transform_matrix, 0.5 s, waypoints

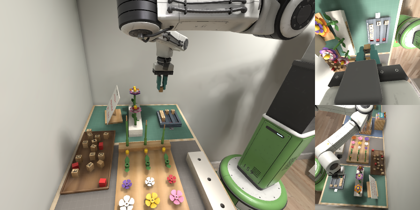R 497 -345 212, 0 0 -100, -99 12 0, 19. Base. Camera 798 305 508, -35 -79 -49, -93 36 8
matrix: -0.123 -0.992 0.003 0.497 -0.992 0.123 0.003 -0.345 -0.004 -0.003 -1.000 0.212; gripper: 0.019
base: 0.000 0.000 0.000

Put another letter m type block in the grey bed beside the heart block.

matrix: -0.203 -0.979 -0.001 0.436 -0.979 0.203 -0.004 -0.348 0.004 0.001 -1.000 0.092; gripper: 0.013
